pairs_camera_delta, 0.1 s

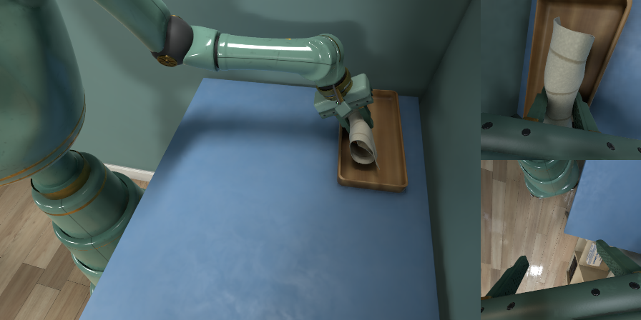R -362 166 339, 11 59 80, 97 -25 6, 110. L 276 -81 695, 60 56 57, -77 22 60, 34. Base. Camera 593, -11 -59 -80

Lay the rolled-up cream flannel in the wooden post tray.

R: position x=+0 y=+0 z=+0 | L: position x=+26 y=+11 z=+5 rotation rx=+0.0 ry=+0.1 rz=-0.2 grip=-10 | base forward=+0 left=+0 turn_left=+0.0
